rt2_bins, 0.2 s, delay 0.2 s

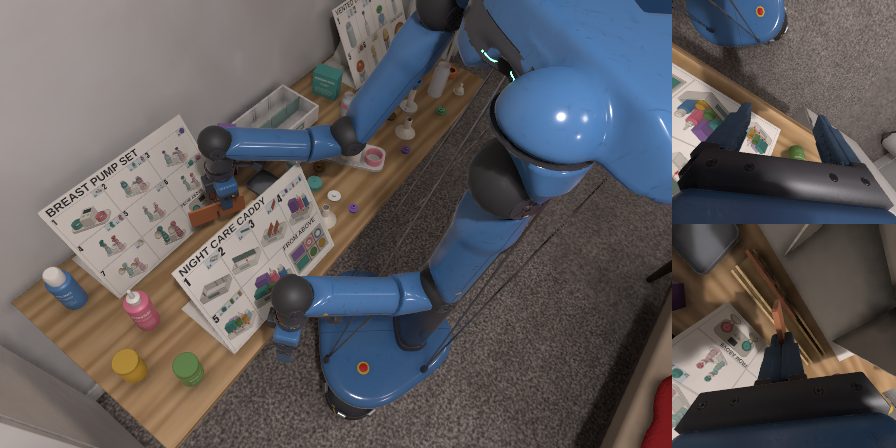R 537 -105 180, 0 1 -100, -42 91 1, 5. L 375 260 183, 0 0 -100, 25 97 0, 84. Base. Camera 394 578 1131, -12 -54 -83, -99 7 10

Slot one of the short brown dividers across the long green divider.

0 128 128 128 127 128 128 255 128 128 128 128 128 128 27 128 128 128
